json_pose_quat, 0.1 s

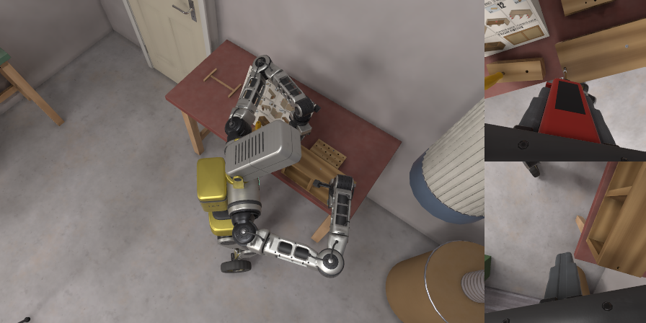R 415 -77 281, 0 0 -100, 22 98 0, 0. L 310 226 341, 0 0 -100, 30 -95 0, 42. Base. Camera 34 -481 1580, 2 43 -90, 100 -7 -2
{"right": {"position": [0.415, -0.077, 0.281], "rotation": [0.001, -0.112, -0.994, 0.002], "gripper": 0.000}, "left": {"position": [0.310, 0.226, 0.341], "rotation": [0.002, -0.988, -0.153, 0.000], "gripper": 0.042}, "base": [0.000, 0.000, 0.000]}

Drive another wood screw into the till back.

{"right": {"position": [0.415, -0.078, 0.281]}, "left": {"position": [0.310, 0.226, 0.342], "gripper": 0.032}}
